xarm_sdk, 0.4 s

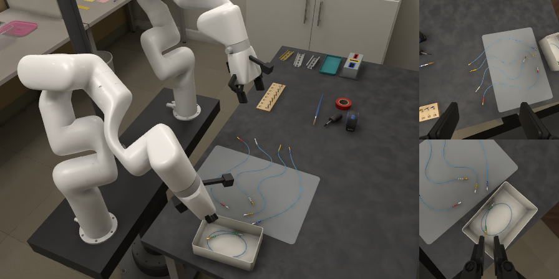R 449 -266 142, 24 22 -95, 71 -70 2, 14. L 422 153 253, 35 -17 -92, -28 -96 7, 89. Camera 748 -807 989, -34 65 -68, 91 41 -6
right.set_servo_cartesian([448.6, -266.4, 141.8, 178.6, -19.0, 45.7])
right.set_gripper_position(138)
left.set_servo_cartesian([422.0, 153.4, 252.9, 175.8, -22.7, -14.4])
left.set_gripper_position(850)

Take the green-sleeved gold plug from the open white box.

right.set_servo_cartesian([450.9, -253.8, 106.3, 180.1, -22.0, 37.5])
left.set_servo_cartesian([416.4, 174.7, 252.7, 175.8, -26.2, -14.3])
